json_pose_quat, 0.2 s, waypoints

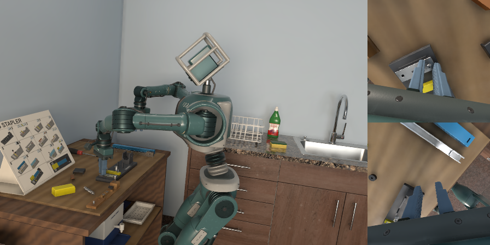R 356 -299 182, 0 0 -100, -86 -50 0, 25. L 475 45 48, 0 -1 -100, 60 -80 1, 16. Base. Camera 185 1453 577, -4 -98 -19, -100 3 9
{"right": {"position": [0.356, -0.299, 0.182], "rotation": [0.002, -0.867, 0.498, 0.000], "gripper": 0.025}, "left": {"position": [0.475, 0.045, 0.048], "rotation": [0.006, 0.949, 0.315, -0.002], "gripper": 0.016}, "base": [0.000, 0.000, 0.000]}

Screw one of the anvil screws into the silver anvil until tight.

{"left": {"rotation": [0.007, 0.847, 0.531, 0.000]}}
